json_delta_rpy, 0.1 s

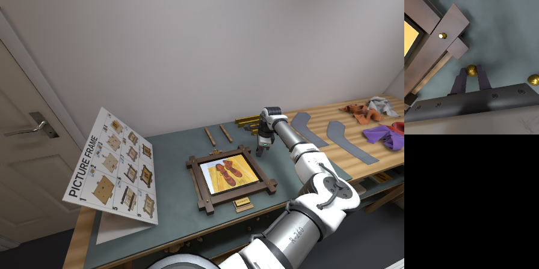R 677 -459 868, -1 0 -100, 86 -50 -1, 24. Base. Camera 251 -25 1428, 74 -23 -64, -30 -96 0

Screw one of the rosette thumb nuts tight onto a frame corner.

{"arm": {"position": {"x": 0.3, "y": 0.9, "z": 8.5}, "grip": 0.00}}
